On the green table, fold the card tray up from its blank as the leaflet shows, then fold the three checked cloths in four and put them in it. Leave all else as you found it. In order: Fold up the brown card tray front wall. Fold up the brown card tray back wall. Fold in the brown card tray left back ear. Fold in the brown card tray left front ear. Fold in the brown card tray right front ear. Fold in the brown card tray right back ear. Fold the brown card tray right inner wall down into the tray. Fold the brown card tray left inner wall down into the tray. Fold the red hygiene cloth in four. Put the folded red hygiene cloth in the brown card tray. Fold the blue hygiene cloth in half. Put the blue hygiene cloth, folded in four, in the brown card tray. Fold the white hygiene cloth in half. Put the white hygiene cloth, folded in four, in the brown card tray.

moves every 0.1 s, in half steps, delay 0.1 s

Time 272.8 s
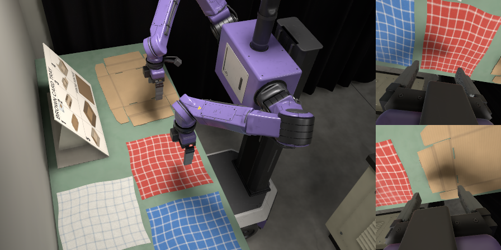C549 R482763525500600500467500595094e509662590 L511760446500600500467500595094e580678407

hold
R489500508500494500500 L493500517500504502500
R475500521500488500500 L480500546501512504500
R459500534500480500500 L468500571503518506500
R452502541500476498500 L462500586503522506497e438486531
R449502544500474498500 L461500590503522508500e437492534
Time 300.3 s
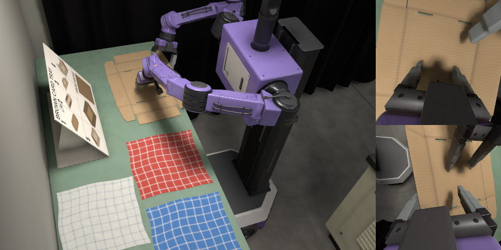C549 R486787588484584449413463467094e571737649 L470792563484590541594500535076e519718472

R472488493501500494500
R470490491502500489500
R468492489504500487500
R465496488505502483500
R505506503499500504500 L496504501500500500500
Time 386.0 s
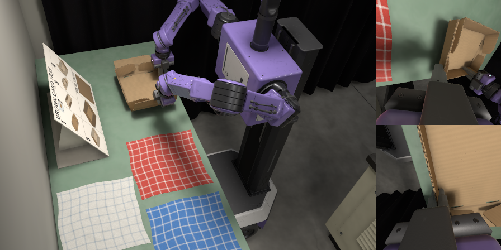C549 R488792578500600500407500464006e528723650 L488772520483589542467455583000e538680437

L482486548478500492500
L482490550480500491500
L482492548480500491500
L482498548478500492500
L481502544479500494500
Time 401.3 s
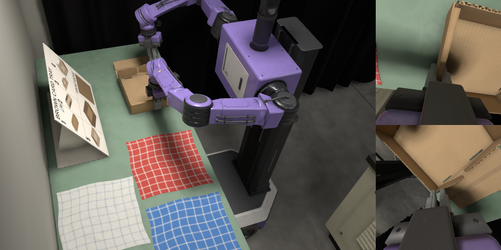C549 R477774587517597485405520522011e530723651 L484791529498600504464496593013e520715454

R461506533494540487500 L508498474e504502475
R459506534494540487500 L510496474
R459506534494540487500 L508496476
R459506532494540487494 L508496478
R461508529494538487500 L507494481
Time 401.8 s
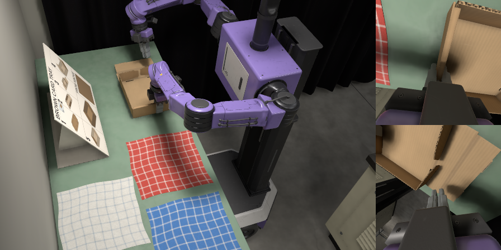C549 R468775594521594474418531548000e529722651 L486791524498600504464496593013e521715448

R464510529494540487500 L507492481
R466514526494540487500 L505486483502500500500
R466516524496540487500 L505482485
R466522524496540487500 L504478487
R465528522494540487500 L504478489e505496485
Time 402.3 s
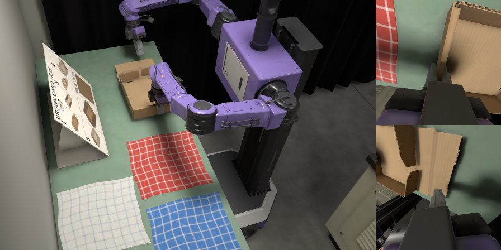C549 R460778600522591464440542568000e527722650 L487788520498600505464495593013e522713444

R469538520494540487500 L503478491e507494483
R475546517494538489500 L503478493502500500500
R485558507496532491500 L503478493
R494568499497524492500 L503480495
R499552496 L501486496500500502500
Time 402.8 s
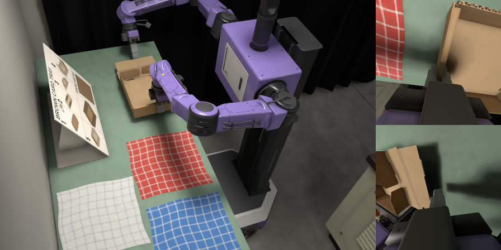C549 R455788603519587454465549580000e524722649 L488783518498600505464495593013e524711441

R501528496
hold
hold
hold
R501488494 L500500500502500500500
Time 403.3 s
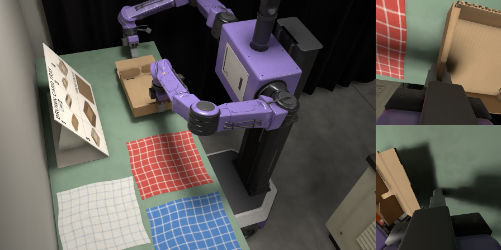C549 R455793602518586453469550581000e523723648 L488782518498600505464494593013e524709441

R504478489
R507466484
R507464483
R507468483
R505478485
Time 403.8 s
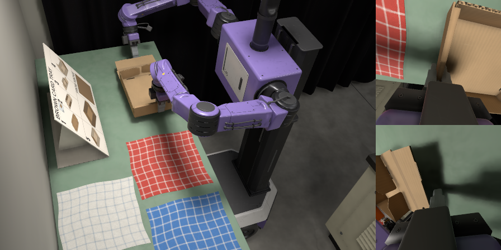C549 R456787600518587453468550581000e524723649 L488782518498600506464494593013e524710440

R504486489500500500500 L500504500
R503492491 L500510500500500500500
R503496493 L500516500498500498500
R503498493 L500520500496500499500
R503498491 L500522502
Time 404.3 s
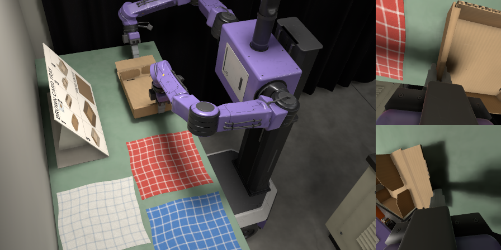C549 R456785598518587453469550581000e525723649 L488784518499600505464495593013e524710441

R505498491 L500524502496500499500
R504498489 L500524502e494518511
R504498489 L500520502496500499500
R504498487 L500518502
R504498487 L500516502
